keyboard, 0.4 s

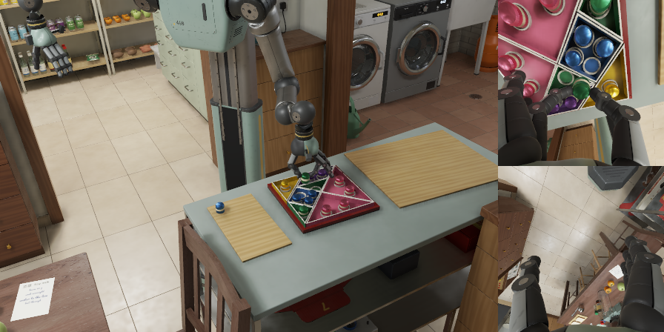R -735 564 1584, 0 100 0, 87 0 -49, 126, tips 0 -75 145, 23 74 147, 0 74 147, -23 74 147. L 145 904 1350, 4 100 0, -100 4 2, 25, tips 0 22 145, 23 -87 141, 0 -20 147, -23 -86 140. Base. Camera 1817, -3 54 84, 100 6 0

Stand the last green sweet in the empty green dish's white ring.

R> d1 L> d33 f29 w6 q9 x14
